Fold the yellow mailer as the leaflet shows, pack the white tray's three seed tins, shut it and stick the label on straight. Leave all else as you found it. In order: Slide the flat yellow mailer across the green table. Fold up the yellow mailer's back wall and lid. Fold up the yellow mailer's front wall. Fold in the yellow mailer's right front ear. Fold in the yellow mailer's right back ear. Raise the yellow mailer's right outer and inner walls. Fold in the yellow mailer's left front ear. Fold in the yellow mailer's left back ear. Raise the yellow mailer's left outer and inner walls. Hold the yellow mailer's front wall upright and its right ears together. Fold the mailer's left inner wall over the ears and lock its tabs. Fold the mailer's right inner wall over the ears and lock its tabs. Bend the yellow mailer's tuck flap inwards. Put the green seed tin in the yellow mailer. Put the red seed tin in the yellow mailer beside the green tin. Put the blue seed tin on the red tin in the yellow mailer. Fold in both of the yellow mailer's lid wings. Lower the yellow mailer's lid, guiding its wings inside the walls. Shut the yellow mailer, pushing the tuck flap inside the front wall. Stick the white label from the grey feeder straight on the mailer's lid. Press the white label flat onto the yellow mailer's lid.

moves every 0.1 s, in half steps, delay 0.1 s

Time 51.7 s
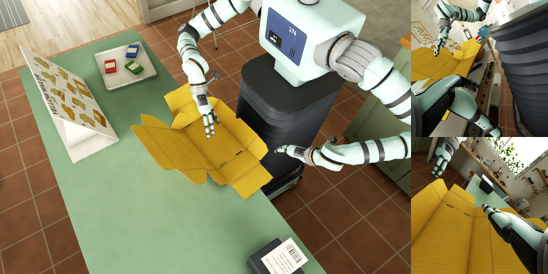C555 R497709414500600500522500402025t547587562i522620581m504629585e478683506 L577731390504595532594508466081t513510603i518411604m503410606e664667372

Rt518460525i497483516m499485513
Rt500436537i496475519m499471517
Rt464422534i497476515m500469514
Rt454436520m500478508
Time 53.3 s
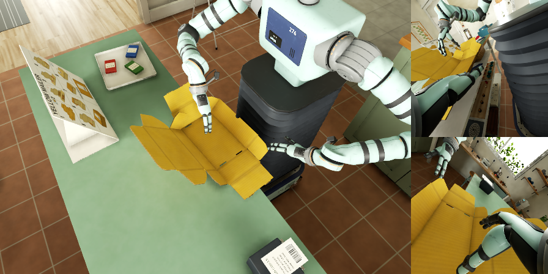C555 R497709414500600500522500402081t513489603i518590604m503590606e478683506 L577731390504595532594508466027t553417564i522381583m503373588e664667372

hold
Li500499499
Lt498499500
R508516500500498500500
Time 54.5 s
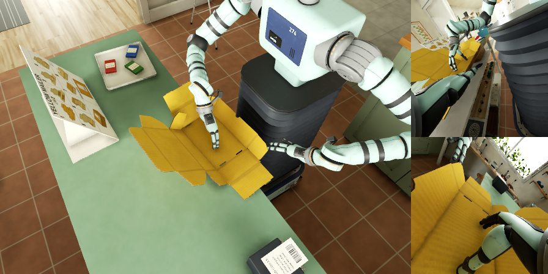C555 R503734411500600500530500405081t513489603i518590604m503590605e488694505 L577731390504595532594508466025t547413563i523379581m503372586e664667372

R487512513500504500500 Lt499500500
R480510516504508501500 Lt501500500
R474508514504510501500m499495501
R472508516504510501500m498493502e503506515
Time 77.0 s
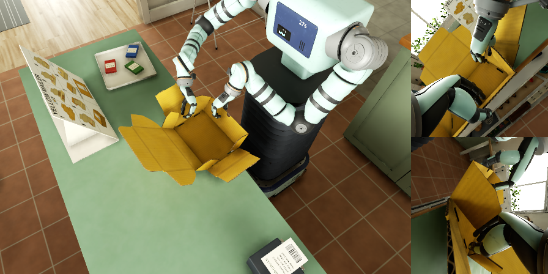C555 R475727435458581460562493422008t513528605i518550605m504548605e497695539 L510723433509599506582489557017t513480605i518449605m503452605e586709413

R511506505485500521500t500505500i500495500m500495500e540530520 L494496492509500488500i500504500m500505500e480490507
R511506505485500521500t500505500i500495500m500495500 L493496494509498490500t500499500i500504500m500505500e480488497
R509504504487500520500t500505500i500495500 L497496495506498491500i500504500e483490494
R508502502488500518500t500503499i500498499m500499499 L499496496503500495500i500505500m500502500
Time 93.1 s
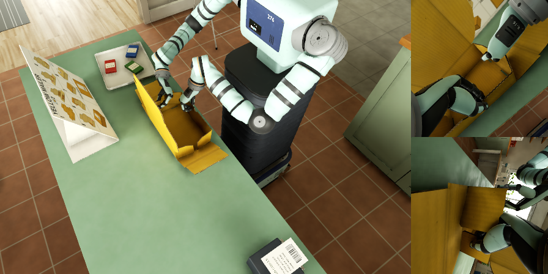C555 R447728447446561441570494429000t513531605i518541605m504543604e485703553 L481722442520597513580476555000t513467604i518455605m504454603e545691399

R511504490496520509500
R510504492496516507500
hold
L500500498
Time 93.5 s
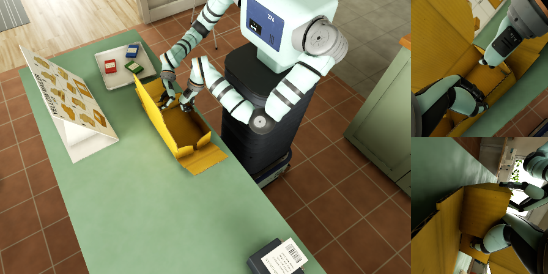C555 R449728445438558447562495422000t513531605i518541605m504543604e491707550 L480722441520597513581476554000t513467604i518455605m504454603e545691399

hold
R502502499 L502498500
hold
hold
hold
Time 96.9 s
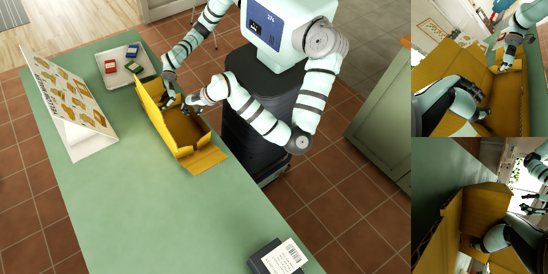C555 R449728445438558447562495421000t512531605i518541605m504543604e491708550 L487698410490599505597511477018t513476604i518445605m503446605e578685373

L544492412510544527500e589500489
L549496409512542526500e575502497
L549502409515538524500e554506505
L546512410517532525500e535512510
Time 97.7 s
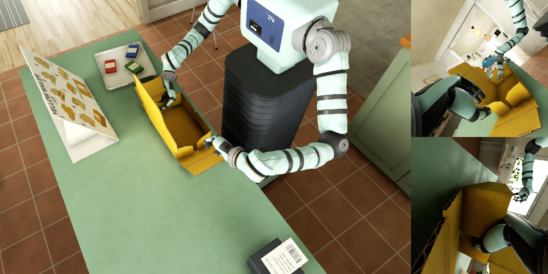C555 R449728445438558447562495421000t512531605i518541605m504543604e491708550 L506701371461585536562553442018t513476604i518445605m503446605e597688374

L533548432517506516500
L517528465510504509500
L505510495
L501500504
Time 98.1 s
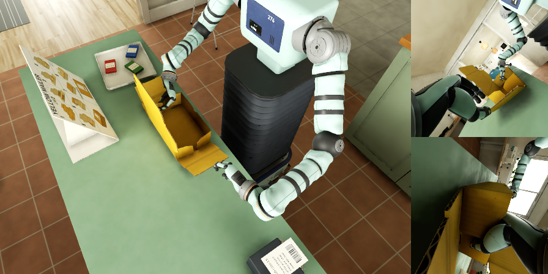C555 R449728445438558448562495421000t512531605i518541605m504543604e491708550 L511709360454576546553565446018t513476604i518445605m503446605e594688374

hold
hold
hold
L497498503
hold
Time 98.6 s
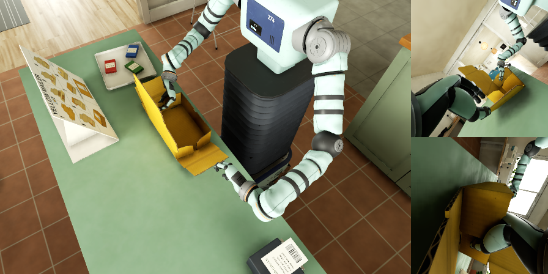C555 R449728445438558448561495421000t512531605i518541605m504543604e491708550 L511709360455576546554564446018t513476604i518445605m503446605e593688374

hold
L500524502501500502500t500499500m500501500
L500552502505502505500t500495500i500503500m500505500e469520517
L500560502507504506500e458522521
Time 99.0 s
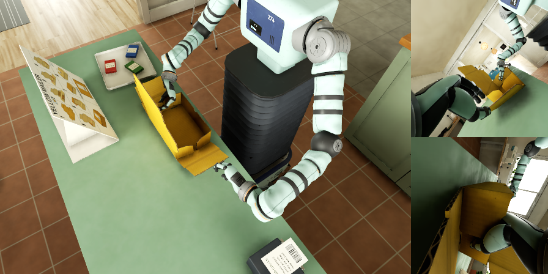C555 R449728445437558448561495421000t512531605i518541605m504543604e492708550 L510713360454575547553566446017t513476604i518445605m503446605e590691376

L500558500505502505500t500495500i500504500e454518520
L500558500505502505500i500504500e447512516
L499554506505504505500t500496499i500502500m500501500e443502513
L486532525503506503500t501488496i500507498m500505499e460506513
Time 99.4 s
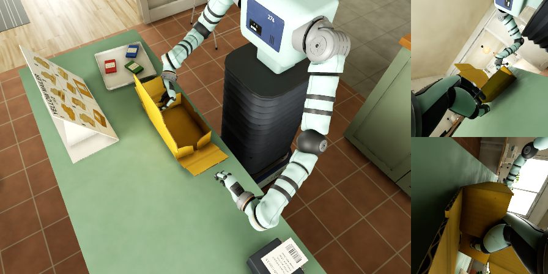C555 R449728445437558448561495421000t512531605i518541605m504543604e492708550 L510727360451570552548571449008t513471604i518450605m503451605e579693380

L471506542502508500500t500504500i500497500m500496500
L468492546501510502500t500512501i500490501m500490500
L471488544503512503500t500509502i500495501m500495501
L476486540505512503500t500509501i500493501m500493501
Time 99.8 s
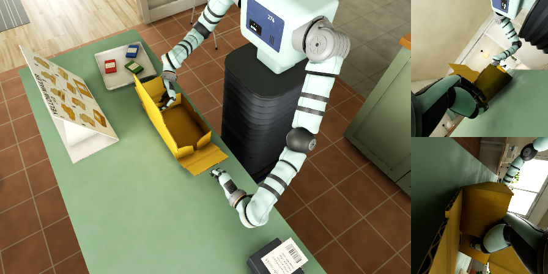C555 R449728445437558448561495421000t512531605i518541605m504543604e492708550 L505729369454568557542574447015t513473604i518446605m503446605e575695383

L480486532505510505500t500510500i500491500m500491500
L484484523505506505500t500515500i500485500m500485500
L488484518505506503500t500515500i500486500m500485500
L492486515
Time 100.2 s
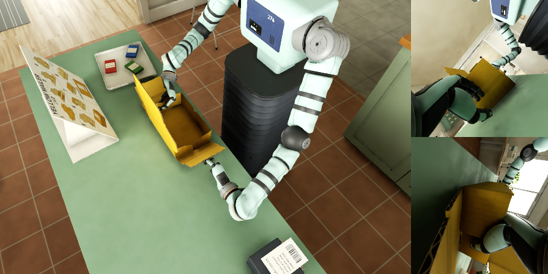C555 R449728445437558448561495421000t512531605i518541605m504543604e492708550 L500726375456564563537577448038t513485605i518435606m503435605e571695385

L495486513502504500500t500506500
L493484513
L493486513501502502500i500499500
L493486513503502503500t500506500i500494500m500493500
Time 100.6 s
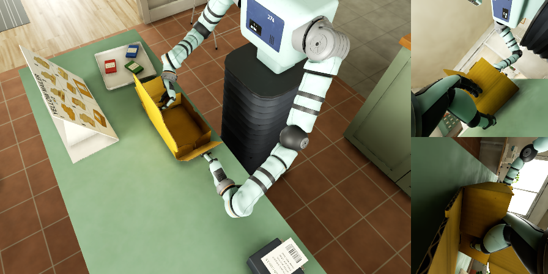C555 R449728445438558448561495421000t512531605i518541605m504543604e492708550 L498723378457563565535578448052t513493605i518429606m503428606e571696386

L492484515t500507500i500492500m501491499
L489484518502502500500m501490499
L489484520501502502500m501493499
L489484520503500503500
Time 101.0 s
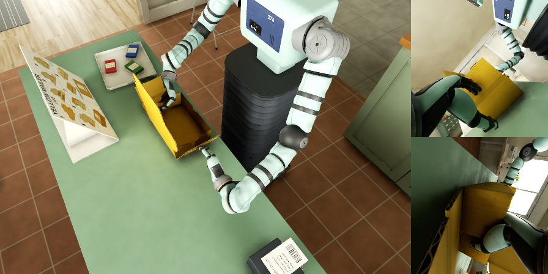C555 R449728445438558447562495421000t512531605i518541605m504542604e492708551 L496720381457561567533579449066t513499605i518421606m504420605e571697387

L489484522
L486482525503500503500m499499500
L483482527503500503500
L483484529503500503500m499500501
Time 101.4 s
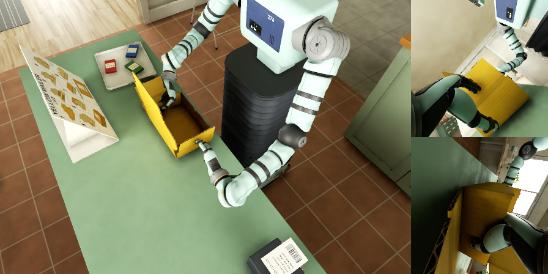C555 R449728445438558447562495421000t512531605i518541605m504542604e492708551 L493717386456558568532581451068t513500605i518421606m504418605e571699390

L482484531503500503500m500501501
L480488532
L479492534m500501500
L479496534
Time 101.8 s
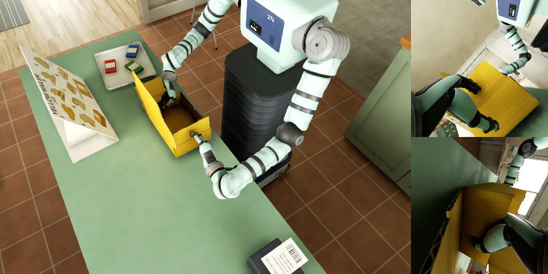C555 R449728445437558447562495421000t513531605i518542605m504542604e492708551 L489715393455557569531582452067t513500605i518421606m504420606e569702394

L482500533499500498500t500498500i500502500m500501500
L482506531493500494500t500496500m500501500
L484508525487500493500t500487500i500507500m500503500
L487508521484500490500t501478499i499513500m500507500
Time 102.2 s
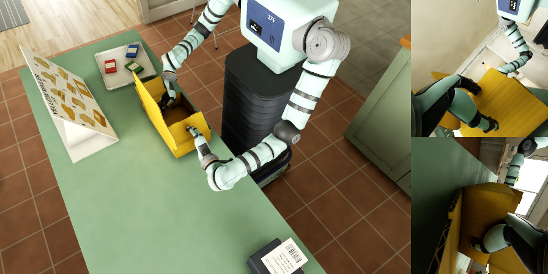C555 R449728445437557447561495421000t513531605i518541605m504542604e492708550 L485715399457560567533580450063t513498605i518422606m503423605e568703396

L489508518480500487500t500503500i500499500m500500501
L493506513479500487500
L495504511477500486500t500509499i500496499m500499500
L496504509475500484500t500504499
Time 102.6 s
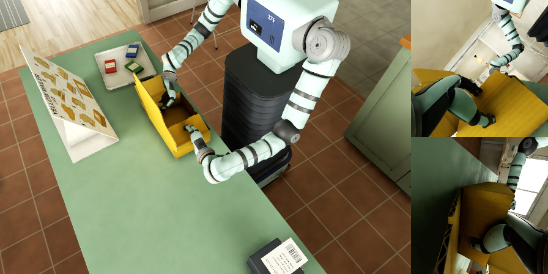C555 R449728445437558448561495421000t513531605i518541605m504542604e492708550 L483718402463573557540568439059t513496605i518424606m503424605e569703396

L496504507477500484500t500499500i500502500
L497504505477500486500
L497504505478500489500t500496500i500504500m500503500
L499506506478500491500t500496500i500503500m500501500
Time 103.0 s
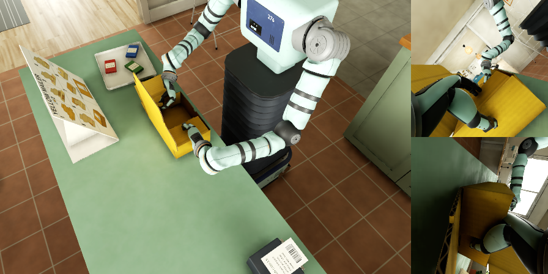C555 R449728445437558448561495421000t513531605i518541605m504542604e492708550 L482719402472586543546551428058t513496605i518425605m504425605e568701394

L499506504477500492500t500485499i500509500m500505500
L500504502479500495500t501477497i500515499m500508499
L500504502480498497500t501485499i500510500m500506500
Lt499505500i500498500m500499501e496504507
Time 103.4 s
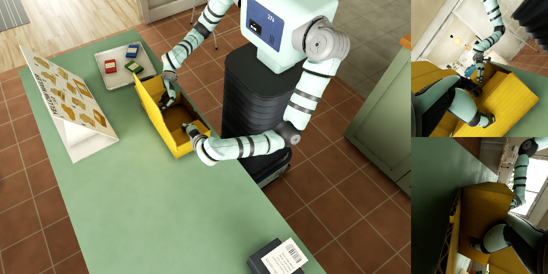C555 R449728445437558448561495421000t513531605i518541605m504542604e492708550 L482721402476593528549536421041t513486604i518433605m504431604e569701393

L499498504496500499500t499508500i500494500m500497501
Lt499509500i500494500
Lt500504500i500496500
Lt500501500
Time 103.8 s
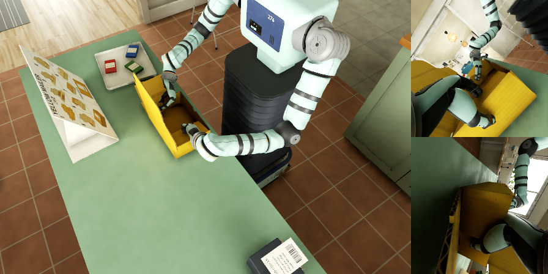C555 R449728445437558448561495421000t513531605i518541605m504542604e492708550 L482721403477594524549533420052t512493604i518429605m503429605e568701394

L500500498498500500500t500494500i500503500
L500502500489500502500i500504500
L500504500483498502500i500505500
L500506500479498501500t501496500i500503500m500502500
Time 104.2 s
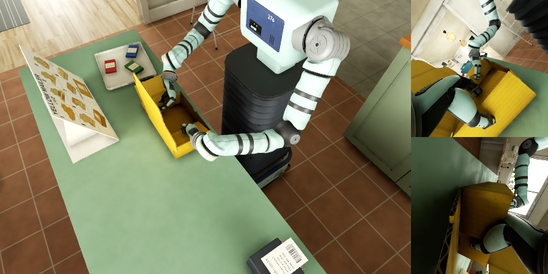C555 R449728445437558448561495421000t513531605i518541605m504542604e492708550 L482722402476595519549529418048t512489604i518429605m504429605e569702394

L500508498479498501500t501495500i500503500
L500508498479498503500t500494500i500505500m500504500
L500506498479496503500i499506500
L500506498481496504500t500495500i499506500m500504500
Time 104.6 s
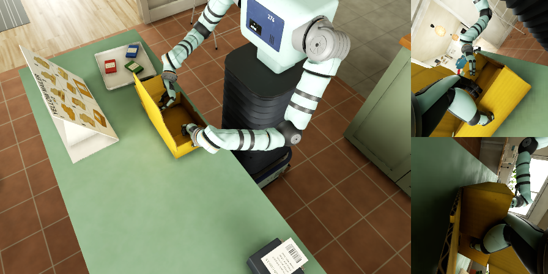C555 R449728445437558448561495421000t513531605i518541605m504542604e492708550 L482724402474596504550517415041t513485604i518430605m504432605e571703395

L500508498481496502500t500495499i499506499m500504499
L501508496479496501500i500506499
L501506496481496502500t500496499i500506500m500503500
L501506496483496502500m500503500
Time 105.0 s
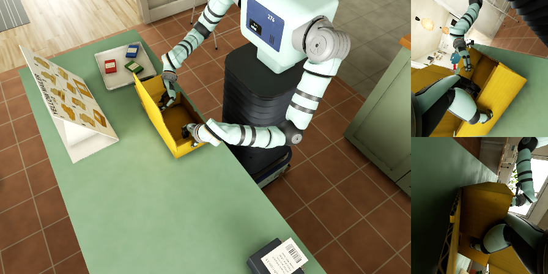C555 R449728445437558448561495421000t513531605i518541605m504542604e492708550 L482725401472595488553505415034t513481604i518434605m504435604e572704396

L501504496485496503500t500497500i499505500
L501502494487496503500t500497500i499505500m500502500
L501502494489496503500t500497500m500502500
L501502494489498503500t500497500i500506500m500503500
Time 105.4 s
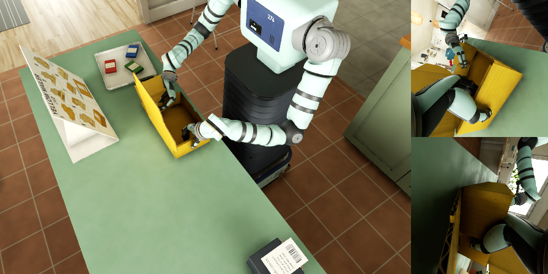C555 R449728445437558448561495421000t513531605i518541605m504542604e492708550 L482726400471593478555497417028t513478604i518436605m504438605e573705397

L501500494491498504500t500497500i500506499m500503500
L501500494493498504500m500503500e503508511
L501500496493498502500t500497500i500506499m500503500
Lt500498499
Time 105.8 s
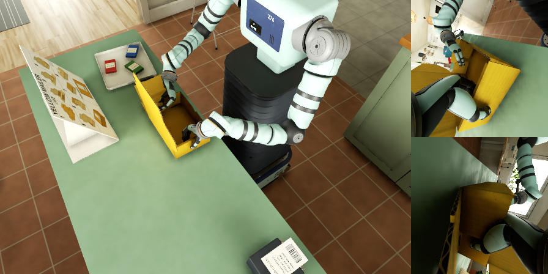C555 R449728445437558448561495421000t513531605i518541605m504542604e492708550 L482727399469590471557493418023t513475604i518439605m504440605e574706399

Lt500498499i500505499m500503499
R502498500500500500500 Lt500497499i500506499
Lt500496499m500503499
Lt500495499i499506499
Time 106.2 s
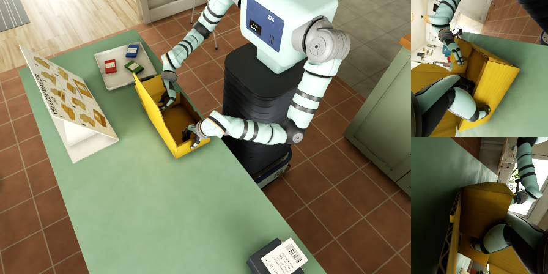C555 R449728445438559448561495421000t512531605i518541605m504542604e492708550 L481727398469590470557492418019t513474603i518441605m504442604e574707399

Lt500494499i499506499
Lt500493498i499507499m500503500
Lt501492498i500508499m500504500
L502498499498500501500t501490497i500509498
L505500495495500503500t501489497i500510498m500505499
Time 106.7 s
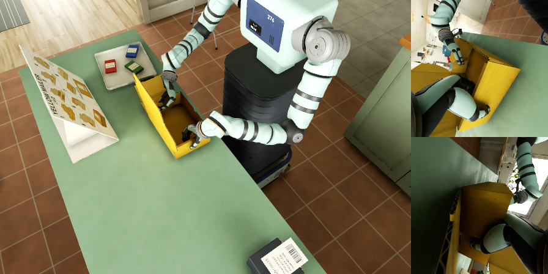C555 R449728445437558448561495421000t512531605i518541605m504542604e492708550 L481727398468590470557492418018t513473603i518442605m504443605e575707399

L505500495497500503500t501488496i499511497m500506498
Lt501487496i499512497
L503500497500500502500t501486495i499513496
Lm500507498
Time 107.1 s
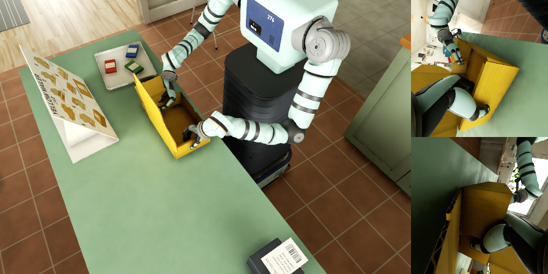C555 R449728445437558448561495421000t512531605i518541605m504542604e492708550 L482727398466589469557493418017t513472603i517442605m504443605e576707400

L503500497501500502500t501485494i500514496m500508497
Lt502484494i500515496
L501500496502502500500t502483493
hold
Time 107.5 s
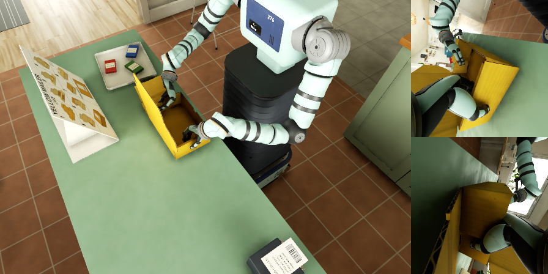C555 R449728445437558448561495421000t512531605i518541605m504542604e492708550 L482727398465589471556495417016t513472603i518442605m503443605e576707400

L503498497502500500500t502481492i499517495m500509497
L503500497501500502500
L503500497501502502500t502480492i499518494
R502498500 Lt502479491i499519494
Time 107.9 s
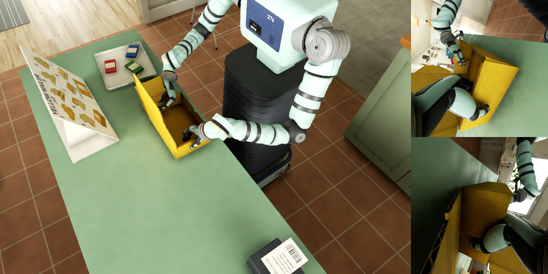C555 R449728445437558448561495421000t512531605i518541605m504542604e492708550 L482727398463589472555497417016t513471603i518442605m503444605e577707400

L500498498502502500500t502478490i499519493m501510496
L500498498504502501500
L503498497503502503500t503476489i499520493m501511496
L503498497505502505500
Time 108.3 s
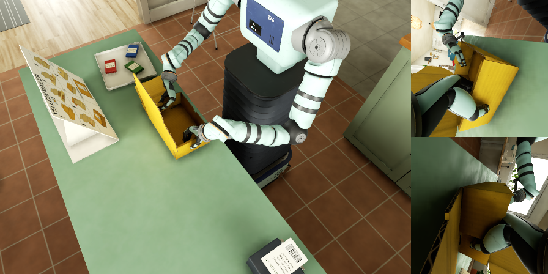C555 R449728445437558448561495421000t512531605i518541605m504542604e492708550 L482727398462589475554500416015t513471603i517443605m504444605e577707399

L502498499507504506500t503475488i500521492
L502498499507504504500
L502498499509504504500t503474488i500521492m500511496
L502496500509506506500
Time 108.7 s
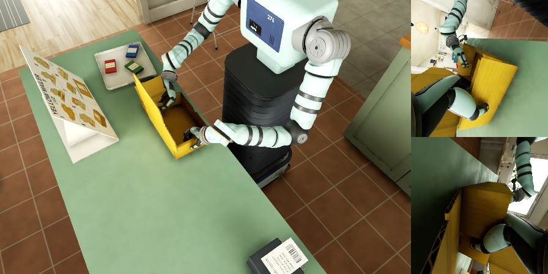C555 R449728445437558448561495421000t512531605i518541605m504542604e492708550 L482727397458589482552506415007t514467602i519448604m504447604e578707399

L502496500509506506500m500510496
L502496500509506506500
L502496500509506506500
L502496499509506506500
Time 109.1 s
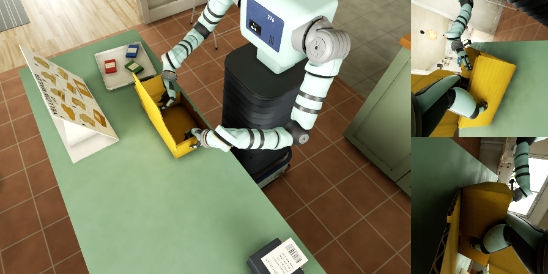C555 R449728445437558448561495421000t512531605i518541605m504542604e492708550 L482727397453588489547515413004t514465602i520450604m504449604e579707398

L502496499509506506500
L502496500509504506500i497517493m500510496
L502496500
L502496500502502500500
